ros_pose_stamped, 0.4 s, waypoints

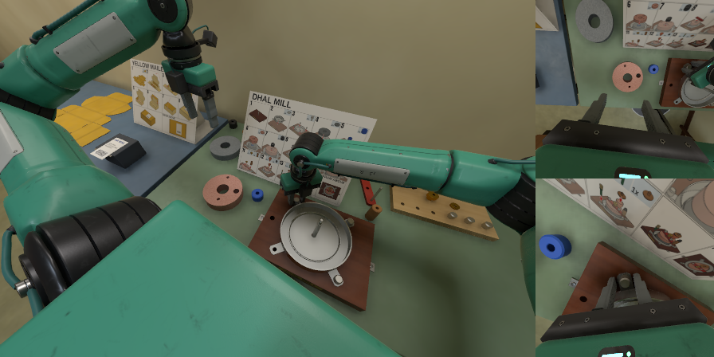R 444 149 52, 0 0 -100, 77 -64 0, 32. L 367 409 303, 0 0 -100, 0 -100 0, 65. Base. Camera 118 46 548, 54 36 -76, 56 -83 0
right_pose: {position: {x: 0.4438, y: 0.1487, z: 0.0525}, orientation: {x: 0.905, y: 0.425, z: 0.001, w: 0.001}}
right_gripper: {position: 0.0322}
left_pose: {position: {x: 0.3668, y: 0.4092, z: 0.3025}, orientation: {x: -1.000, y: 0.000, z: 0.001, w: 0.001}}
left_gripper: {position: 0.0649}
base: {forward: 0.0000, left: 0.0000, turn_left: 0.000}

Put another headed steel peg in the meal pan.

right_pose: {position: {x: 0.4487, y: 0.1386, z: 0.0822}, orientation: {x: 0.911, y: 0.413, z: 0.005, w: 0.000}}
left_pose: {position: {x: 0.3856, y: 0.4312, z: 0.2859}, orientation: {x: -1.000, y: 0.000, z: 0.001, w: 0.001}}
base: {forward: 0.0001, left: 0.0000, turn_left: 0.000}
